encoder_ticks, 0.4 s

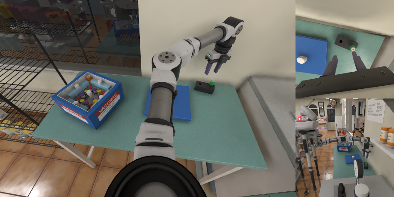R joints -6 97 87 55 85 96 106, 852 -255 155, -1 -1 -100, 41 -91 0, 46. Torso joints 611. Base. Head 8 50. Camera 246 10 598, 64 9 -77, 14 -99 0
1985,3152,3042,2679,3015,3144,3251,46,611,0,0,2048,2138,2618

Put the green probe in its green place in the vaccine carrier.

2053,3123,3063,2605,3033,3113,3263,46,611,0,0,2048,2137,2618
